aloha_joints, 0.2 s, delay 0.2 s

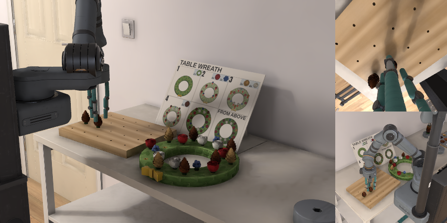R joints 41 -88 40 112 -9 34 31, 418 155 78, 0 0 -100, 13 -99 0, 45. Torso joints 785. Camera -645 -1271 649, 68 67 -30, 70 -71 1
[0.710, -1.532, 0.690, 1.952, -0.149, 0.585, 0.541, 0.35, 0.785]

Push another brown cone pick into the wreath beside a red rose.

[0.725, -1.548, 0.754, 1.954, -0.126, 0.498, 0.565, 0.21, 0.785]
